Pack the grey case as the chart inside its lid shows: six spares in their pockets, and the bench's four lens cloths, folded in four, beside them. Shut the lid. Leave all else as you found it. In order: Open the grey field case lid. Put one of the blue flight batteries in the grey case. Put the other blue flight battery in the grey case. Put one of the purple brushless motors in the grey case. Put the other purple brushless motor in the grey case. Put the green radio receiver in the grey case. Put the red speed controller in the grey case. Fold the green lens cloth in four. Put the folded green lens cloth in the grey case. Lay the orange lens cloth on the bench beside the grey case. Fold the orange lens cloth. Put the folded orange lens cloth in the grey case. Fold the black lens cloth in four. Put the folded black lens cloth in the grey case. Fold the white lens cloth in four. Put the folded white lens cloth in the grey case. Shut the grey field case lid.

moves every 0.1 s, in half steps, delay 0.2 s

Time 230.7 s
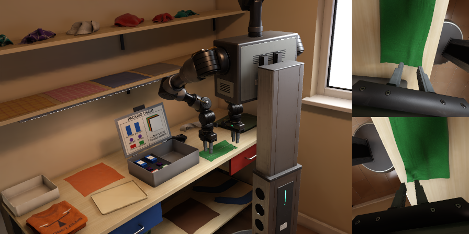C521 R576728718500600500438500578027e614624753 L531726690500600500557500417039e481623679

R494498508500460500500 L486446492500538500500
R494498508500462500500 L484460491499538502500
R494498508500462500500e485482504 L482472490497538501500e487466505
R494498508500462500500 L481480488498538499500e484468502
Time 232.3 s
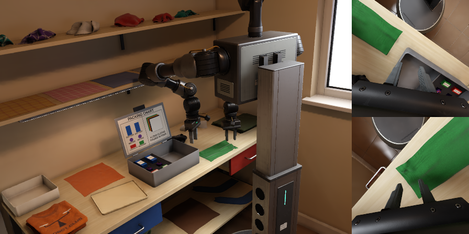C521 R570729726499600499403499478040e609619754 L509702676500600500452500412041e457600670

R494520508500462504500 L444498463500538500500
R492520509501464503500e499512493 L446500464500536500500
R496512505499478502500e504512495 L466500477500522500500
R499504502e503504499
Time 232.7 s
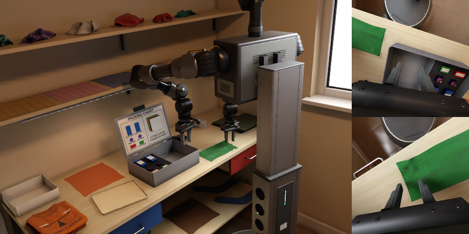C521 R568733728497600498413496452040e609621753 L498701669500600500429500429041e447600655

L500498500
hold
hold
R499512497
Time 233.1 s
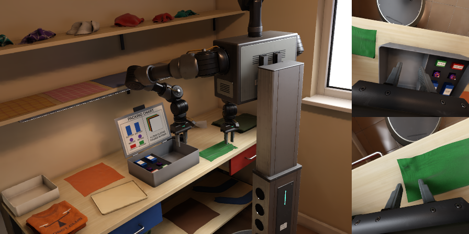C521 R568734729496600497418495443040e610622753 L494701666500600500423500436041e444599650

R499524497
R500524500
R501514503 L502500501
R502508501
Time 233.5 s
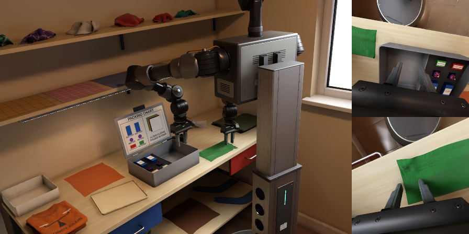C521 R568737728496600497418495443040e609624752 L494701665500600500423500436041e444599650

R501502498500500500494
R497502497
R495502496499500502487
R492502494
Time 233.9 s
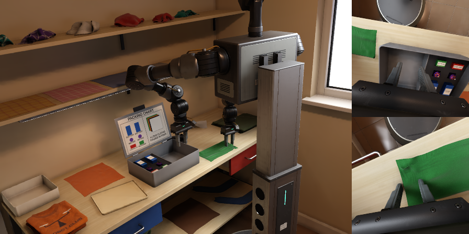C521 R568738729496600497418495443040e609625751 L494701666500600500423500436041e444599650

R492502494498500504492
R491502492
R492502494497500503493
R489502491496500505500
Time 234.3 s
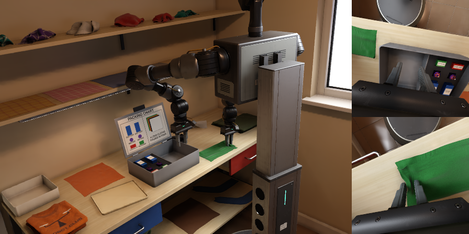C521 R567739728495600497418494443020e609625751 L494701666500600500423500436041e444599650

R492502494495500507495
R492502494
R494502498498500504495 L500500500
R493502495499500502495
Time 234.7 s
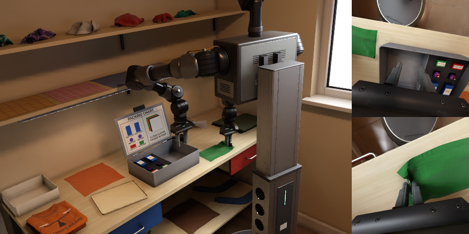C521 R565738727493600495418491443009e610625751 L494701666500600500423500436041e444599650

hold
hold
R500506500
R500506500500500500490
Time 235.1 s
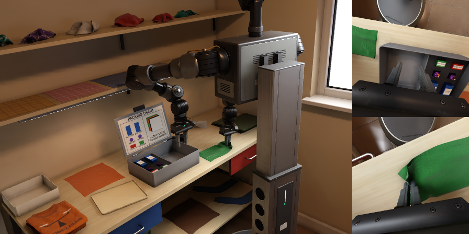C521 R564738726491599494418489444004e610625751 L494701665500600500423500436041e444599650

hold
hold
hold
hold
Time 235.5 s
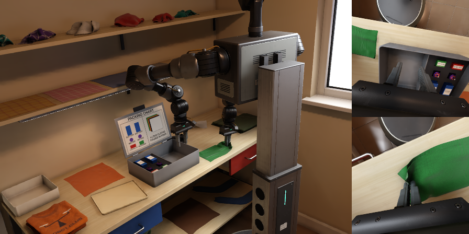C521 R564738726491599494418489444004e610625751 L494701665500600500423500436041e444599650

hold
R495486496501498498500
R489468489
R483460484502496496500
R477456482502496496500
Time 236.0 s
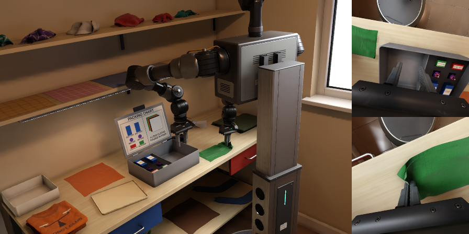C521 R563736725491599494419490443002e610625751 L494701666500600500423500436041e444599650

R473458477502496496500
R472462475502496496500
R470468474503496497500
R466472472503498497500
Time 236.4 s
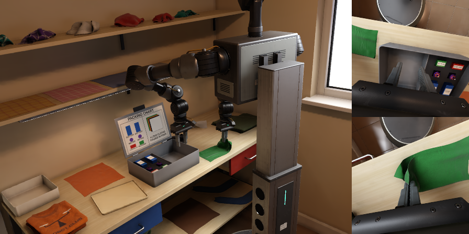C521 R559728721494600495420492441002e605620752 L494701666500600500423500436041e444599650

R463478469502498496500e448486480
R461482468502496496500
R461490468502496496500
R462496466503496497500
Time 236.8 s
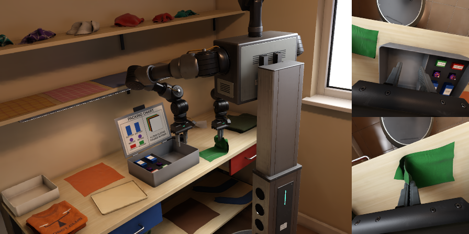C521 R551722715496600497421495439002e596617748 L494701666500600500423500436041e444599650

R464502467503496497500
R463508469
R463514469501498498500
R465518470503496497500
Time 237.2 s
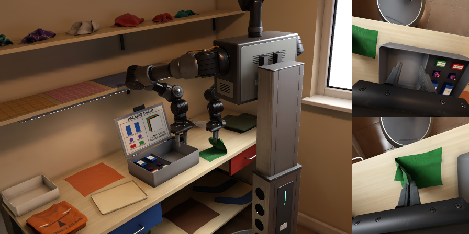C521 R543721708498600499423498437002e586617742 L494701666500600500423500436041e444599650

R469524471
R470528474
R473534477500498500500e487538455
R476536481e492538457
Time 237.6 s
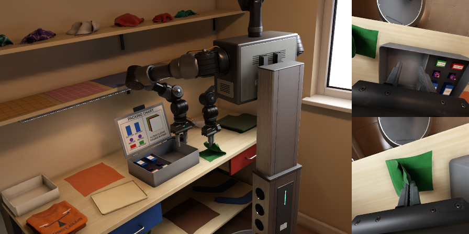C521 R536726702500600500424500435002e578620732 L494701666500600500423500436041e444599650

R481538483e496538459
R486536487e498534464
R492524492e501524477
hold
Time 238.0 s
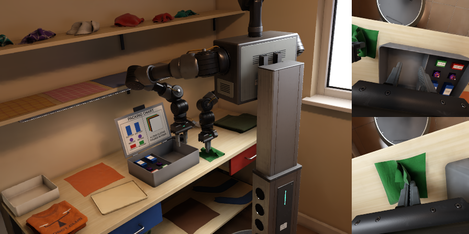C521 R531733698500600500424500435002e575628723 L494701666500600500423500436041e444599650

hold
hold
hold
R496500498497500503510
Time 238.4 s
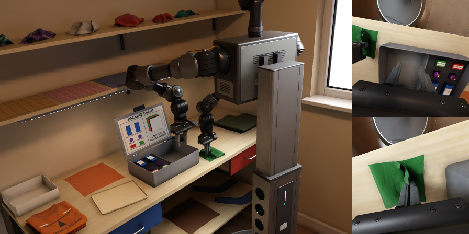C521 R531735698500600500424500435002e576631720 L494701666500600500423500436041e444599650

R493502495495500507520
R490502493492500509500
R489500491490500513523
R488500488487500514500
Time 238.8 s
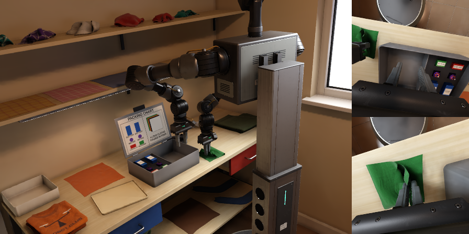C521 R530736697497600497424496435016e577631722 L494701665500600500423500436041e444599650

R488500488487500514500
R484498487490500513500
R482498486493500510500
R481500483
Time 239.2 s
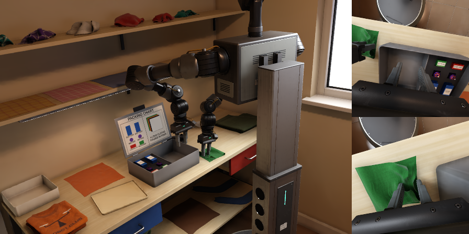C521 R527736695487599489425483436032e581632725 L494701666500600500423500436041e444599650

R480500485499500502503
R479498482
R480498485
R484492487
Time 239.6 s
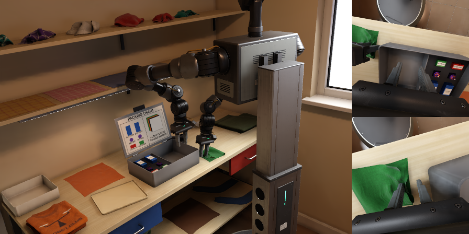C521 R523736691484598487426479436032e581633724 L494701666500600500423500436041e444599650

R487482490
R498462499502500496500
R511446509505500493500
R536448528509502489500
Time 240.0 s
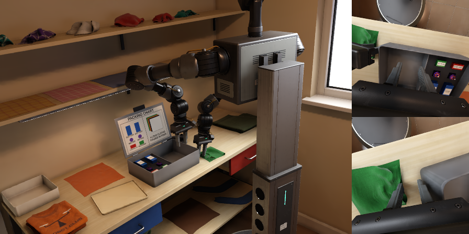C521 R520733689484598487426480436035e578632722 L494701666500600500423500436041e444599650

R558462547513502484500
R570468556515502480500
R567472552514502482500
R542482533509502489500
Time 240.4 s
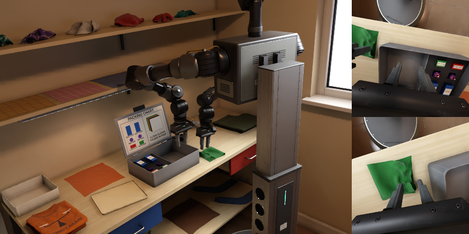C521 R528723696493600495424491436035e578626728 L494701666500600500423500436041e444599650

hold
hold
hold
R500500500
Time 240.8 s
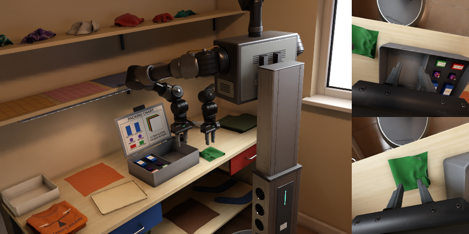C521 R535720702499600500423499436035e580623733 L494701666500600500423500436041e444599650

R507498503499502497500 L503500503500500500493
R537490525498512499500 L518502514
R569480547500524500500e563488562 L535504526
R587478561500530500500e581484571 L544504534
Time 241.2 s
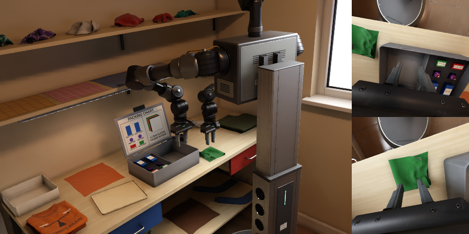C521 R536720702500600500422500437035e580623733 L494701666500600500423500436041e444599650

R590478560500530500500 L545504537
R585478556500530500500 L543506536499500502500
R578478551500530500500 L541506532499502502500
R570480545500530500500 L541508532499502502500
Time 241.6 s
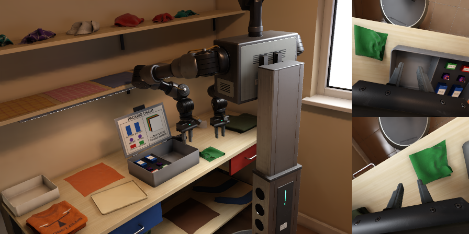C521 R554715715500600500411500455035e595620746 L503703673500600500423500436034e450601660

R565482541500530500500 L541508532498502504500
R559484536499530497500 L542510533
R552486531499530497500 L542510533497500503500
R540488524500530500500 L542512533497500503500e552506546
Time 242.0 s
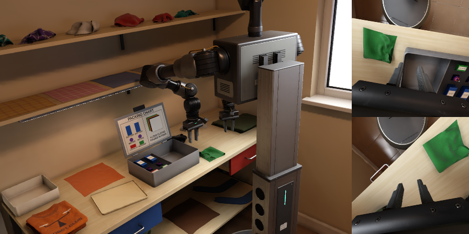C521 R568711724499600500403500476035e612618756 L511704680498600499422498437034e459604671

R532488516500530500500 L541512532499502502500
R528490512500530500500 L541514532499502502500
R524492510500530500500 L539514532498502504500
R525492508500530500500e523490508 L539516532498502504500
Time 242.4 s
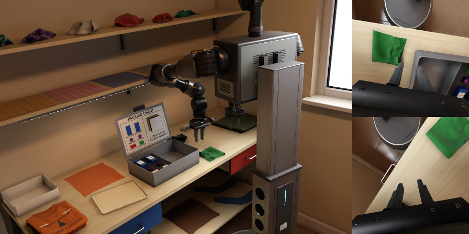C521 R577708729500600500400500498035e623616759 L520707687496600497422495438034e470606680

R522492509500532500500e515480511 L539516532
R522492509500532500500e511474511 L537518531499502502500
R519492506500530500500 L536518528
R520492504500530500500 L538522529
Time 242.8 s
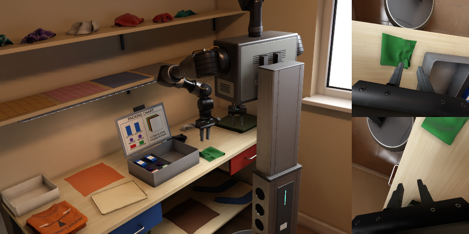C521 R582707731500600500402500520035e628614761 L528710694494600496421493439034e480609686

R520494504498532499500 L541526531500500500500
R517494505498532499500 L541530532
R516494504501530498500 L539532532
R514496502500530500500 L534536528
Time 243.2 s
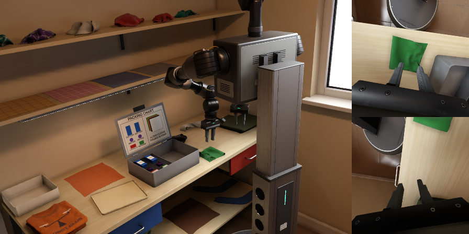C521 R585705732500600500409500542035e632612762 L536715700494600495421492439034e490612690

R511496500500530500500 L531538524
R511496500500532500500 L525540517
R509496499500532500500 L520542515
R508498497500530500500 L512546512
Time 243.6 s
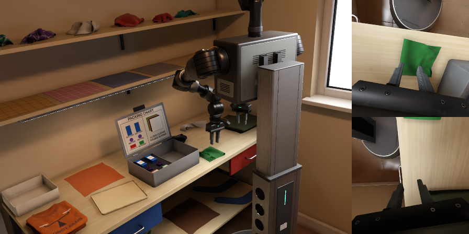C521 R588704732500600500421500561035e636612762 L543723706494600495421492439034e500618691

R506498496500528500500 L508546508e524540484
R503500497500518500500 L503530503e513530486
Le503514493
hold
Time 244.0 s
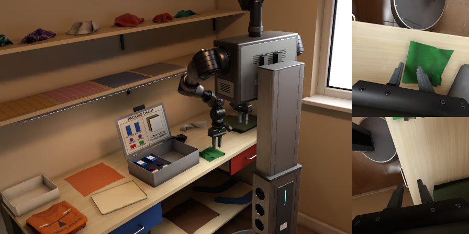C521 R590704732500600500435500576035e638612762 L546732708494600495421492439034e507625689

L500500500
hold
L500508500
L500522500
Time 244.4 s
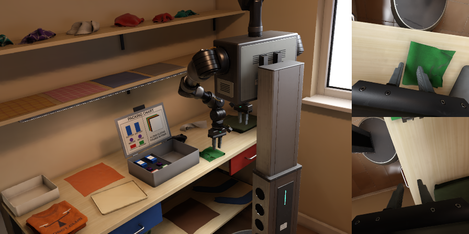C521 R590704732500600500436500577035e638613762 L546733708494600495421492439034e508626688

L501530498e512526488
L501524498e508526486
L498514499e502518490
hold
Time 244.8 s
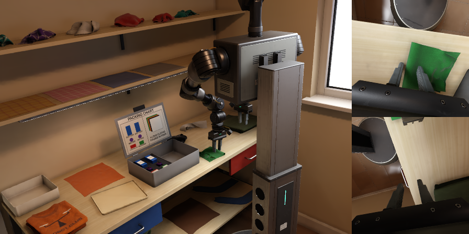C521 R590704732500600500436500577035e638613762 L546737708494600495421492439034e509629687

L496502498500500500495
L495502496
L493502495499500502489
L493500495
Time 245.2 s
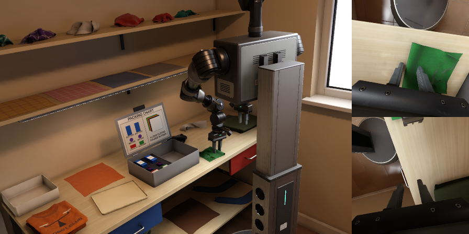C521 R590704732500600500436500577035e638613762 L546738708494600495421493439029e509631686

L492500494500500500492
L492500494
L493500495500500500494
L495500496
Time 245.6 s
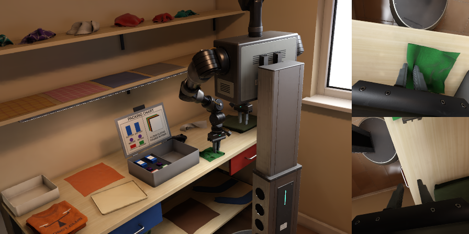C521 R590704732500600500436500577035e638613762 L544738707494600495421492439015e508631685

L495500496500500500495
L495500496500500500495
L496500498500500500495
L498500499500500500495
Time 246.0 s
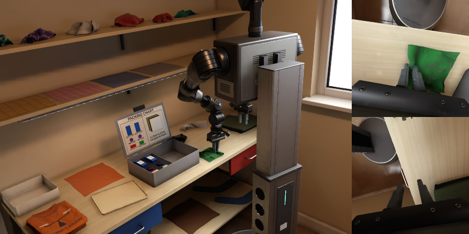C521 R590704732500600500436500577035e638613762 L543738706494600495421492439010e506631685

L500500500500500500495
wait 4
L498496499
L496468494501498498500
L493438491504496495500
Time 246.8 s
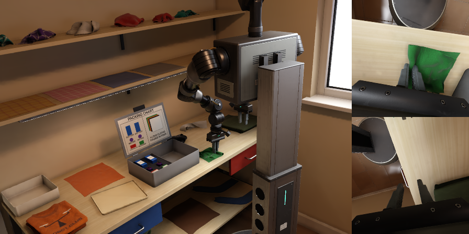C521 R590704732500600500436500577035e638613762 L543738706494600495421492439010e506631685

L493424486506492492500
L493426482507488490500
L494432473505478493500
L493436465501468498500
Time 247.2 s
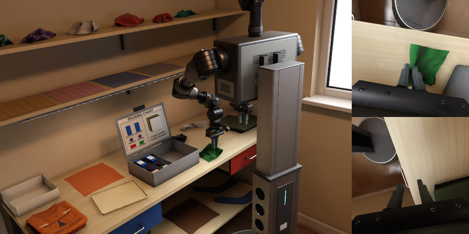C521 R590704732500600500436500577035e638613762 L542728704497600498423496437009e496626685

L493440456500464500500e468474499
L491444450500464500500e473460508
L486452446498464499500e478448515
L485462448498466499500e481458509
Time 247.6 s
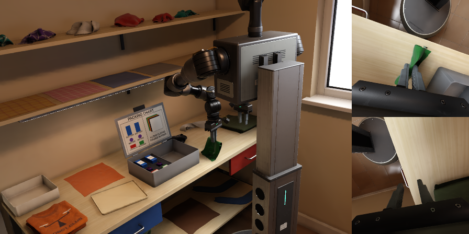C521 R590704732500600500436500577035e638613762 L541714698500600501437500422009e487621684

L491478466498478499500
L497492486497490501500
hold
L499500502500500500500
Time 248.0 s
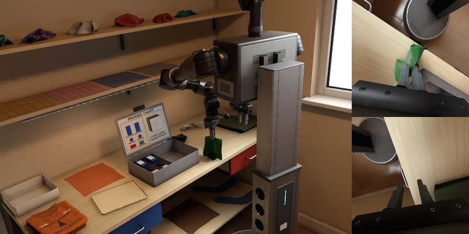C521 R590704732500600500436500577035e638613762 L538706688500600501455501410009e482613685

hold
hold
L501500498
hold
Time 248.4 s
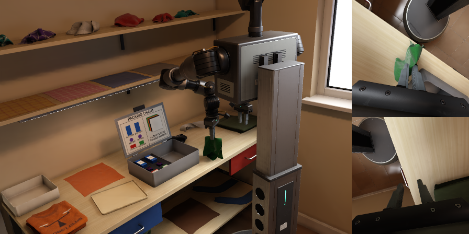C521 R590704732500600500436500577035e638613762 L538706688500600500457500410009e482613685

hold
hold
hold
hold
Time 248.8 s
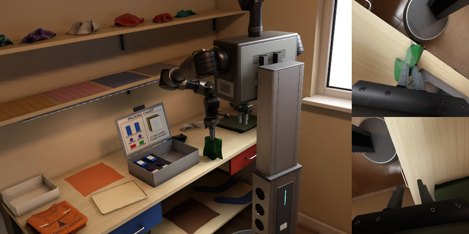C521 R590704732500600500436500577035e638613762 L538706688500600500456500410009e482613685

hold
hold
hold
hold
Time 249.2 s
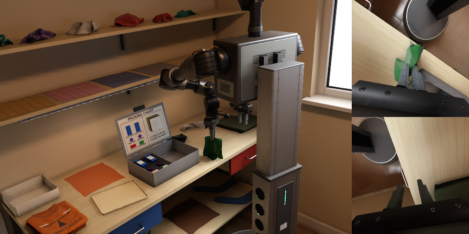C521 R590704732500600500436500577035e638613762 L538706688500600500456500410009e482613685

L497494488500486500500
L494490478500472500500e495488502
L491488470500466500500e495478507
L489488469500466500500e492482503
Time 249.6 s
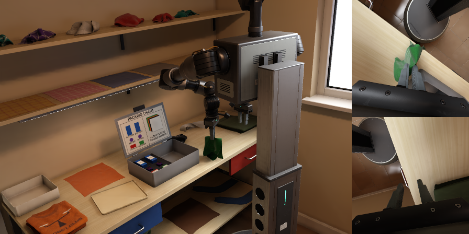C521 R590704732500600500436500577035e638613762 L538705686500600500462500407009e482613685

L487490469500468500500
L483492469498468499500
L481492468498466499500
L479492467500466500500
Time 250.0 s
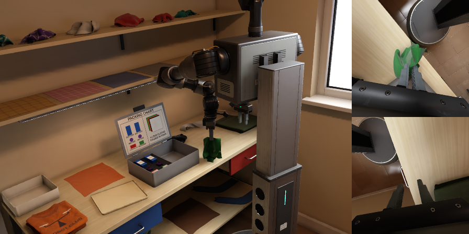C521 R590704732500600500436500577035e638613762 L536703680500600500486500401009e480610685

L477494468499466502500
L474494469499466502500
L472496469500466500500
L469496470500468500500
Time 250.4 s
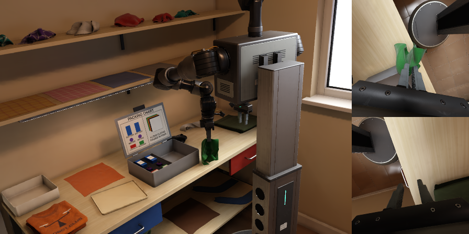C521 R590704732500600500436500577035e638613762 L531702673500600500511500401009e475611682

L468498469500468500500
L464500467500466500500
L457500464500466500500
L452500460500468500500
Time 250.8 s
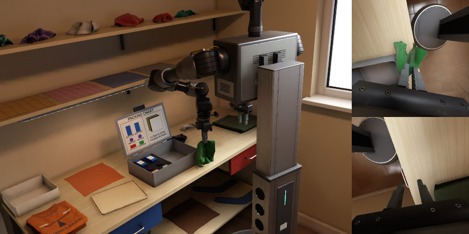C521 R590704732500600500436500577035e638613762 L525701667500600500535500406009e469612676

L448502458500468500500e446494444
L450502459500466500500
L461502470500470500500
L472504484500474500500
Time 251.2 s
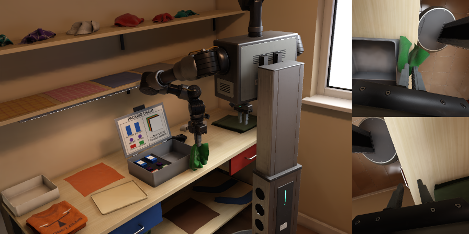C521 R590704732500600500436500577035e638613762 L514701659500600500556500417009e458611666

L472508510498484499500e473502456
L464514533e475498457
L456520547500500500500e476492464
L452524551e481490472
